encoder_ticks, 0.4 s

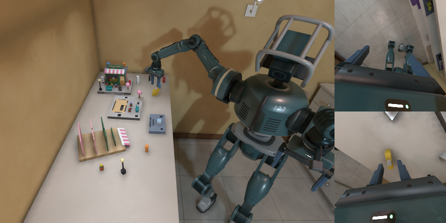R joints 41 123 -101 68 142 -57 -84, 10 -757 875, 0 0 -100, 17 -99 0, 38. L joints -26 135 51 113 132 -87 52, 359 211 1110, 0 0 -100, 0 -100 0, 110. Torso joints 342. Base. Camera 943 166 1624, -61 -51 -60, -68 73 7
2510,3445,904,2817,3665,1395,1094,38,1752,3581,2631,3337,3550,1054,2638,110,342,0,0,2048

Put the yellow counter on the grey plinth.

2555,3435,880,2806,3635,1394,1107,38,1752,3582,2632,3335,3551,1053,2638,110,342,0,0,2048
